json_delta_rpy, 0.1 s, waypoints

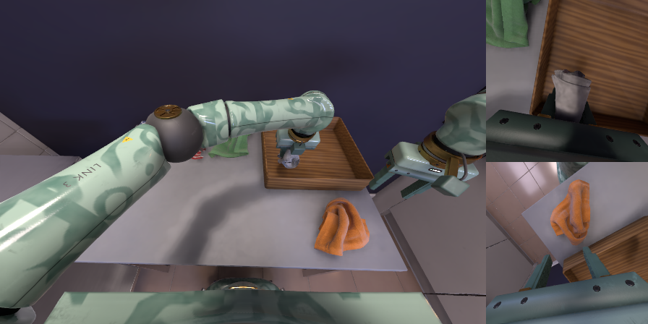R 343 -356 990, -1 0 -100, 34 94 0, 60. L 515 -153 921, 26 0 -97, -4 -100 -1, 29. Base. Head 0 52. Camera 153 0 1337, 62 0 -79, 0 -100 0

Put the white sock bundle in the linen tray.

{"right": {"rotation": {"roll": -0.2, "pitch": 0.1, "yaw": 0.8}}, "left": {"position": {"x": -1.0, "y": 1.0, "z": -27.9}, "rotation": {"roll": 0.2, "pitch": 0.5, "yaw": 0.0}}, "base": {"forward": -0.1, "left": 0.1, "turn_left": 0.0}, "head": {"pan": 0.1, "tilt": 0.0}}
